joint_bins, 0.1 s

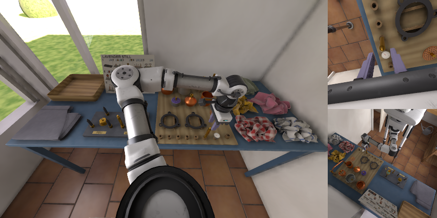R joints -28 105 85 122 -105 -86 -5, 569 -231 157, 0 0 -100, 100 0 0, 36. Torso joints 577. Base. Camera 249 2 608, 68 2 -74, 3 -100 0

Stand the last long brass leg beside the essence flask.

128 125 132 129 132 130 128 84 128 128 128 128
